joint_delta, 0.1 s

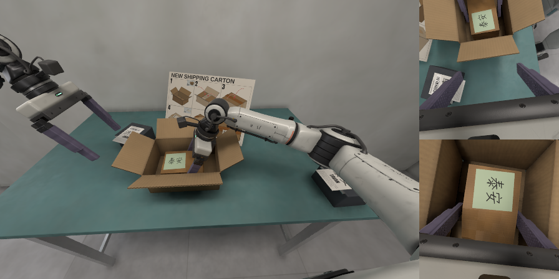R joints 71 27 -72 91 -98 77 -21, 506 -14 852, 6 40 -91, 99 -17 -1, 119. L joints 83 37 -55 66 -84 108 -68, 547 225 998, -7 -40 -91, -98 17 0, 128. Torso joints 307. Base. Camera 152 -19 1285, 74 -17 -65, -22 -97 0

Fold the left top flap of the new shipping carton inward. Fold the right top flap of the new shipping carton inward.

R503501502501503503501500 B500500500
